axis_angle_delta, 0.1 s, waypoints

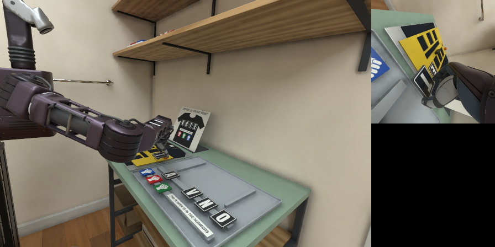R 529 -102 871, 45 2 -90, -7 100 -1, 28, tips 12 11 105, 13 66 105, 5 37 56, -8 33 51, -18 33 46. Camera 180 -808 1186, 53 82 -21, 84 -53 6

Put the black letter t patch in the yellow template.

position: 1.8 7.6 0.3; rotation: 0.75 0.65 -0.12 0.6; gripper: 1.4; thumb: 0.1 1.2 -0.2; index: 0.1 -1.2 -0.2; middle: 0.0 0.0 -0.2; ring: 0.0 0.0 -0.2; little: 0.0 0.0 -0.1
